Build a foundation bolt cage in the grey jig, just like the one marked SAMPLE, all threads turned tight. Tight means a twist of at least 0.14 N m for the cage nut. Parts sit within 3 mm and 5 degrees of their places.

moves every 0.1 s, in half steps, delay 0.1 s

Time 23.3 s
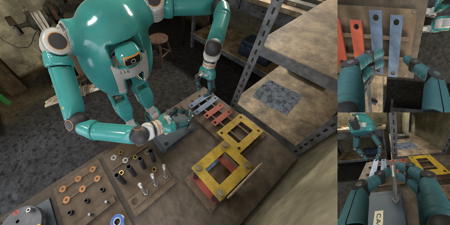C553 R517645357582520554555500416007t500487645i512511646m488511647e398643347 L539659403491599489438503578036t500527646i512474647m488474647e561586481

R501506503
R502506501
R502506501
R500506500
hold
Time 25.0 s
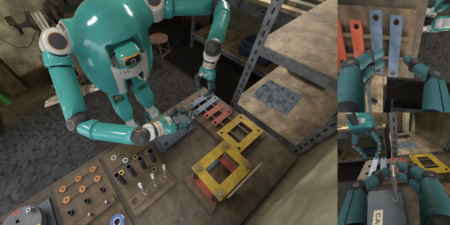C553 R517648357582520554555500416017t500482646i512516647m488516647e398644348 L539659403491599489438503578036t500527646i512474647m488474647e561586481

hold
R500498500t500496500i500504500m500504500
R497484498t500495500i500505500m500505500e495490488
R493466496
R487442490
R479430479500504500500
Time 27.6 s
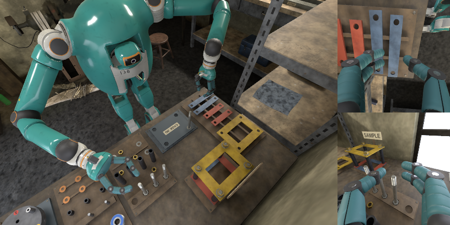C553 R466636287591519464463500407030t500476646i512523647m488523647e350632347 L539659403491599489438503578036t500527646i512474647m488474647e561586481

R507514499
R515530497
R518540496
R515544497t500505500i500496500m500495500
R508540498t500506500i500495500
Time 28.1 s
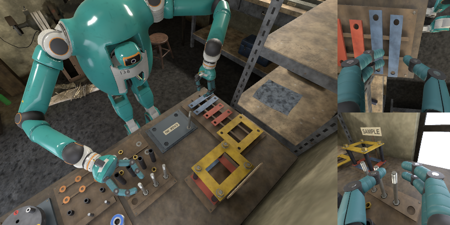C553 R469642286591519464463500407030t500476646i512523647m488523647e352634347 L539659403491599489438503578036t500527646i512474647m488474647e561586481

R505530498i500495500m500495500
R503518499t500504499i500497499m500497499
Rt500501500i500499500m500499500
Ri500499500m500499500
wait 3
R498498499t500505500i500496500m500496500
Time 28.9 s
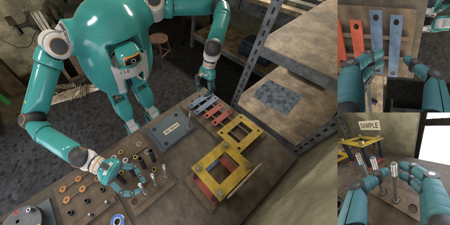C553 R470648286591519464463500407018t500482646i512517646m488517647e354636348 L539659403491599489438503578036t500527646i512474647m488474647e561586481

Ri500495500m500495500
Rt500506500i500495500m500495500
Rt500506500i500495500m500495500
Rt500501500i500495500m500499500
Rt500503498i500498499m500497499
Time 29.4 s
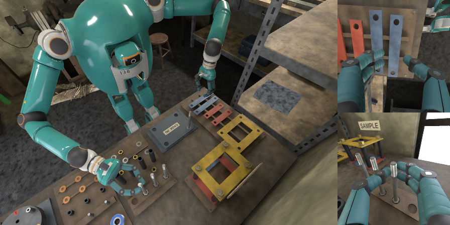C553 R470648286591519464463500407008t500487646i512512647m488513647e354635347 L539659404491599489438503578036t500527646i512474647m488474647e561586481

Rt500507497i500496498m500495498
Rt500511495i500494497m500492497
R500498500
R500484500t500511496i500493497m500491497
R499462502t500510496
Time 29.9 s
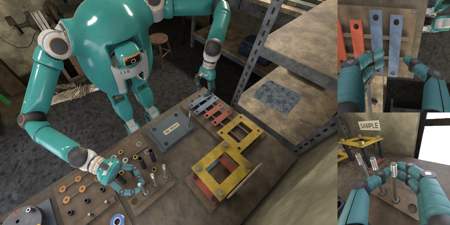C553 R470648286591519464463500407007t500488645i512511646m488512647e354635347 L539659403491599489438503578036t500527646i512474647m488474647e561586481

R494440506500498500500
R488426514500494500500
R483414522498490499500
R481408533498486499500
R492420551500478500500
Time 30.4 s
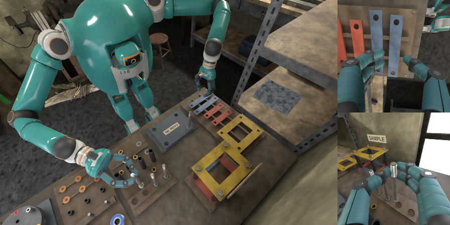C553 R467629290593519468468500405006t500488646i512511646m488512647e350630345 L539659403491599489438503578036t500527646i512474647m488474647e561586481

R506442567500468500500
R520470582500458500500
R533490592500452500500
R540496596501450498500
R540498596501452498500
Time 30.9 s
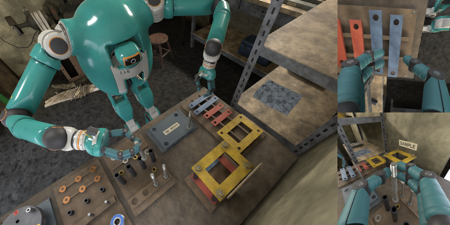C553 R471618312598520503503500400006t500488646i512511646m488512647e348625343 L539659404491599489438503578036t500527646i512474647m488474647e561586481

R539500595500452500500
R540502596500452500500
R544510593500460500500
R549520589500468500500
R553530585500476500500
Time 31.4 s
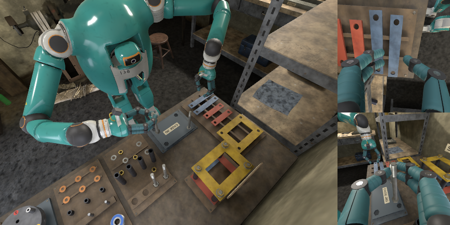C553 R483620339589519542543500410006t500488646i512511646m488512647e363631340 L539659403491599489438503578036t500527646i512474647m488474647e561586481

R555540581500484500500
R556544580500486500500
R557542578500486500500
R556542577500488500500
R553542573500488500500
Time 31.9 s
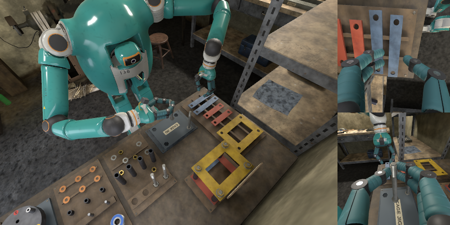C553 R498631361581519556557500418006t500488646i512511646m488512647e379639343 L539659403491599489438503578036t500527646i512474647m488474647e561586481

R540544556500492500500
R523546536499496502500
R509542517499498502500
R503534504
R500520500
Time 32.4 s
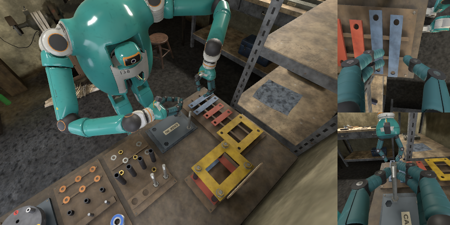C553 R505642372577519560562500421006t500488646i512511646m488512647e388645348 L539659403491599489438503578036t500527646i512474647m488474647e561586481

R500506500
hold
hold
R488498509497498501500
R479498518496496503500
R479502521e482494495
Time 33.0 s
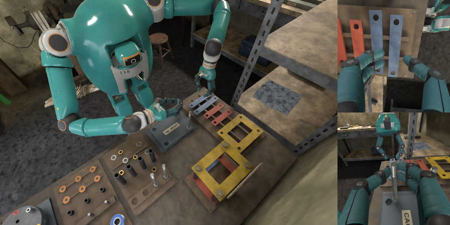C553 R505644373577520561562499422006t500488646i512511646m488512647e387646349 L539659403491599489438503578036t500527646i512474647m488474647e561586481

R487506516497498501500
R493504508
hold
hold
hold
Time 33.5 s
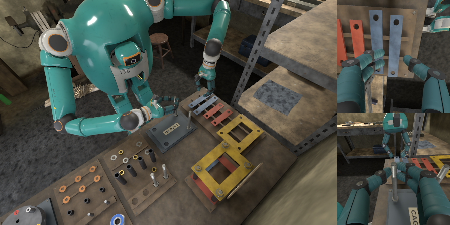C553 R501645377576522561563499423006t500488646i512511646m488512647e384645349 L539659404491599489438503578036t500527646i512474647m488474647e561586481

R502500501
R503502504
R503504504
R502506501
R500506500
R500506500
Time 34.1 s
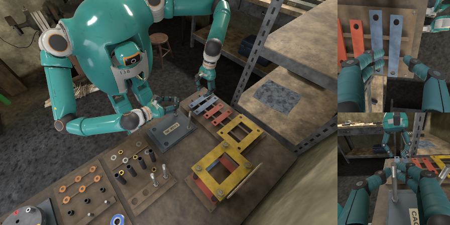C553 R502646377576522562563499423006t500488646i512511646m488512647e385646349 L539659403491599489438503578036t500527646i512474647m488474647e561586481

R500504500
hold
hold
R500502500t500507497i500495498m500493497
R500506500t500502499i500498499m500498499
Rt500499500i500501500m500501500
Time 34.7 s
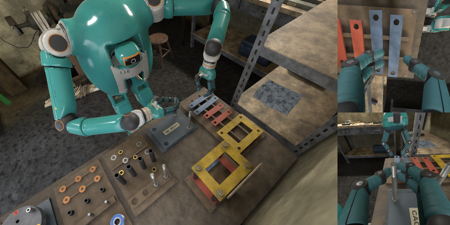C553 R502647377576522562563499423006t500488646i512511646m488512647e384646350 L539659403491599489438503578036t500527646i512474647m488474647e561586481

Rt500498500i500502500m500502500
Rt500497500i500503500m500503500
Rt500496500i500504500m500504500
Rt500495500i500505500m500505500
hold
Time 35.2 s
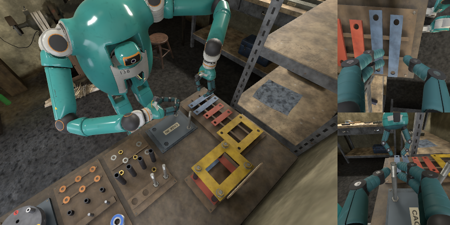C553 R502647377576522562563499423014t500484646i512515646m488515647e384646350 L539659403491599489438503578036t500527646i512474647m488474647e561586481

hold
R500498500t500497499i500503500m500503499
R497484498t500495499i500505500m500504499
R494466494t500496500m500504500
R490444485
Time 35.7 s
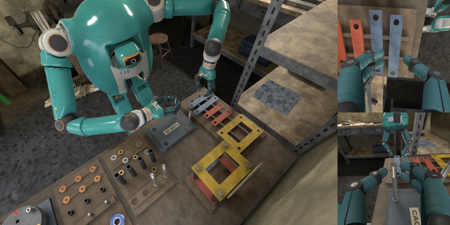C553 R501646377576522562563499423025t500479645i512520646m488520646e384646349 L539659404491599489438503578036t500527646i512474647m488474647e561586481

R482432474500506500500
R476452445500520500500
R471484417501532498500
R469500405501536498500
R469502405501538498500
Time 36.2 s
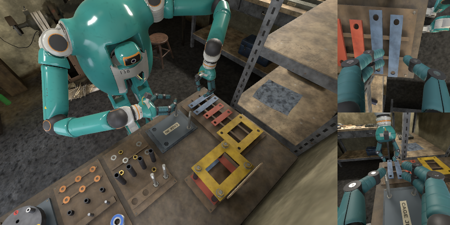C553 R496634365584522550552498415030t500476646i512523647m488523647e376640344 L539659404491599489438503578036t500527646i512474647m488474647e561586481

R470502406501538498500
R470504406501538498500
R471504404501538498500
R471504404501538498500
R471504404500538500500
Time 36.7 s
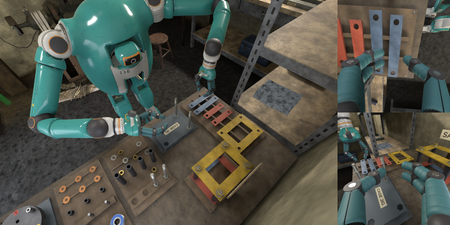C553 R488635338596520518519499402030t500476646i512523647m488523647e362638346 L539659404491599489438503578036t500527646i512474647m488474647e561586481

R471502404500538500500
R470502406501538498500
R470502406501538498500
R473504409501538498500
R476504416500534500500
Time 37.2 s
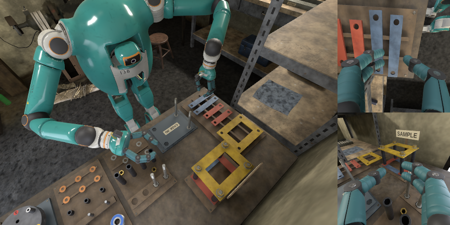C553 R480635310597519484483499401030t500476646i512523647m488523647e356638348 L539659404491599489438503578036t500527646i512474647m488474647e561586481

R481504435502526501500
R488502456500518500500
R493502480500510500500
R498500495
hold
